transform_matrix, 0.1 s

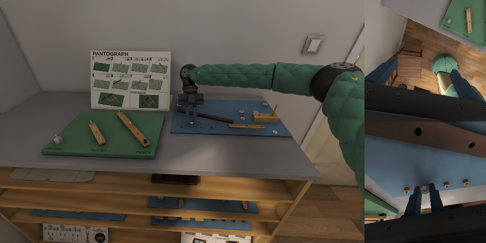R 776 -120 32, -54 2 -84, -3 -100 0, 18. L 548 542 485, 0 0 -100, 0 -100 0, 110. Base. Head -6 34. Camera 150 -7 465, 82 -9 -57, -11 -99 0
right matrix: 0.839 -0.032 -0.544 0.776 -0.026 -0.999 0.017 -0.120 -0.544 0.000 -0.839 0.032; gripper: 0.018
left matrix: 1.000 0.000 -0.002 0.548 0.000 -1.000 -0.001 0.542 -0.002 0.001 -1.000 0.485; gripper: 0.110
base: 0.000 0.000 0.000
head: -0.112 0.594

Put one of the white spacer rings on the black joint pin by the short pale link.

right matrix: 0.839 -0.031 -0.543 0.776 -0.026 -1.000 0.018 -0.118 -0.544 -0.001 -0.839 0.062; gripper: 0.000
